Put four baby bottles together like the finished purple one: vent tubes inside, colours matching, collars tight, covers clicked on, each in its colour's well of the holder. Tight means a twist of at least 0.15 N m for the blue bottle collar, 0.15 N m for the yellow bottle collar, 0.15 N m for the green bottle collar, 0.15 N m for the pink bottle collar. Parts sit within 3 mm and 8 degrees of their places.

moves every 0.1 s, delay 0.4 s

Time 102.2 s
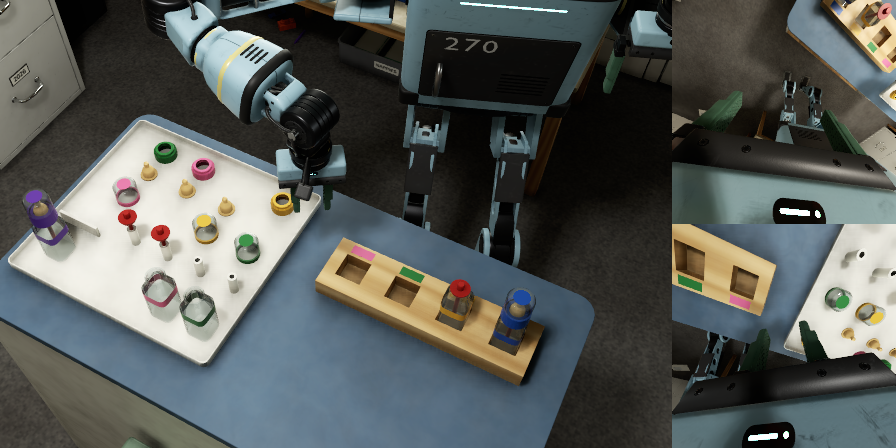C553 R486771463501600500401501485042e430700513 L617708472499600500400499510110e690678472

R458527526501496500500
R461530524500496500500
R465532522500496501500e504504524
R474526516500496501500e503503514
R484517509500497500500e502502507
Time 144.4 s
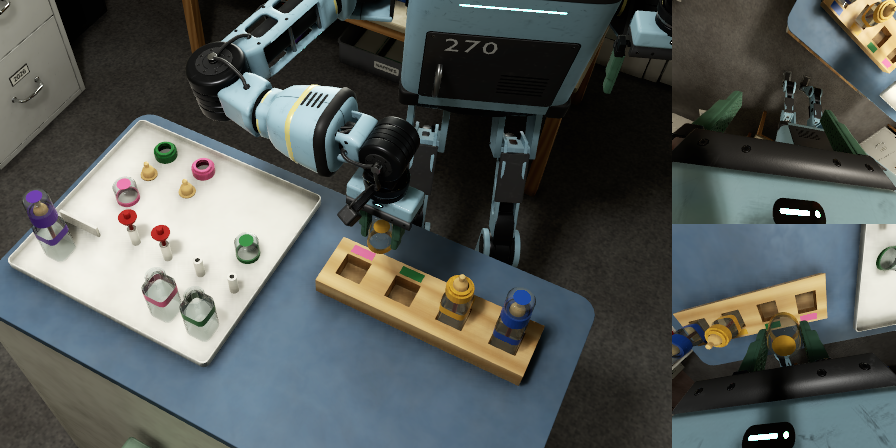C553 R521761438500600500411500546044e453715479 L617708472499600500400499510110e690678472

R537501484
R525501489
R512502495
hold
hold
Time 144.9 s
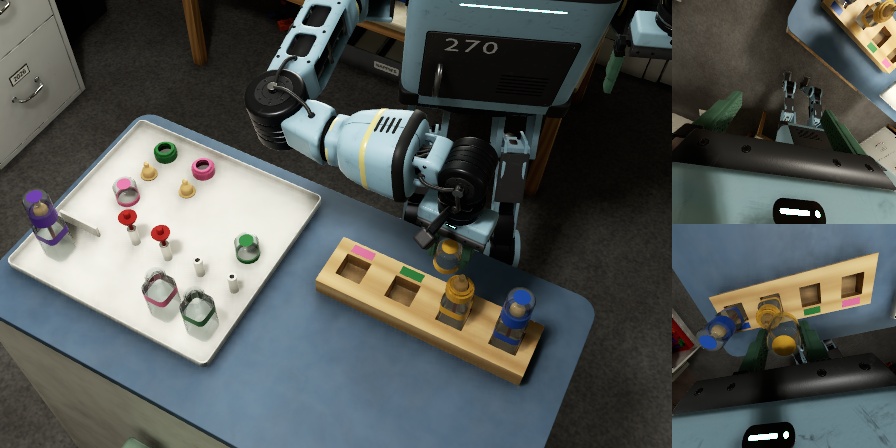C553 R547760428500600500411500545044e477714464 L617708472499600500400499509110e690678472

hold
R500511500
R500522499500500500490
R500527499
R500524500
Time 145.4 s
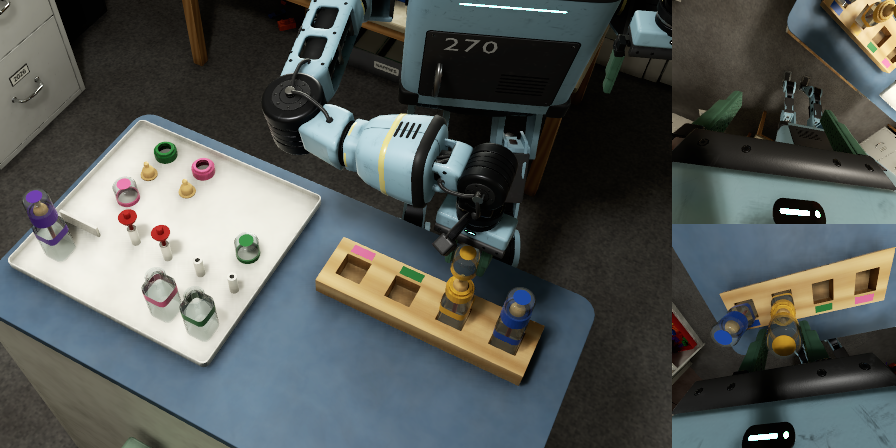C553 R552760426500600500411500545044e484714462 L617708472499600500400499510110e690678472

R500519500
R500513500
R500510500
R500510500
R500513500
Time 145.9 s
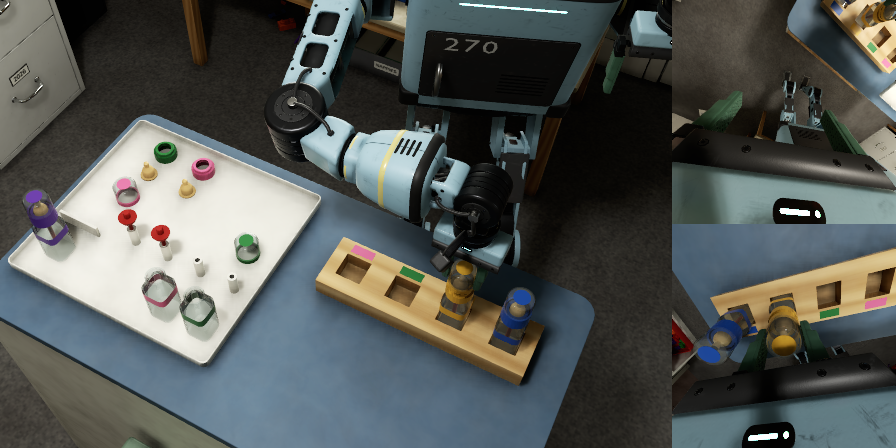C553 R552772426500600500411500545045e484719463 L617708472499600500400499510110e690678472

R500515500
R499515500
R499514500
R499509500
R499503500
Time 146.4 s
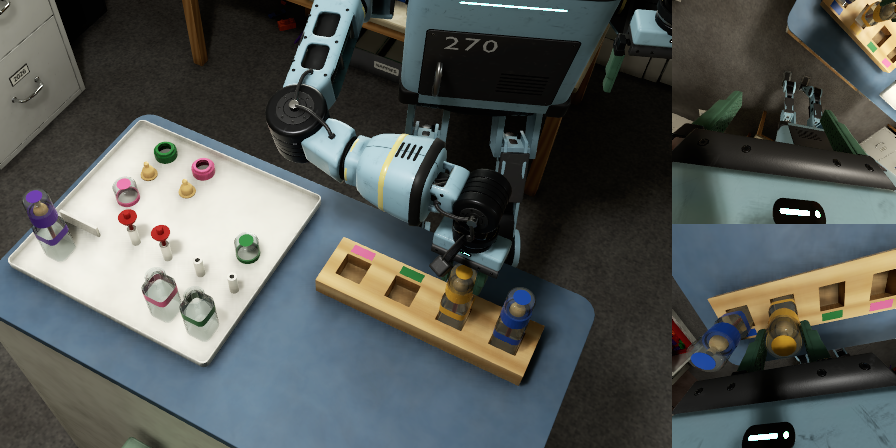C553 R552774426500600499411501545046e485721463 L617708472499600500400499510110e690678472

R499498500
R499494501e499493499
R500493501
hold
R500500500
hold
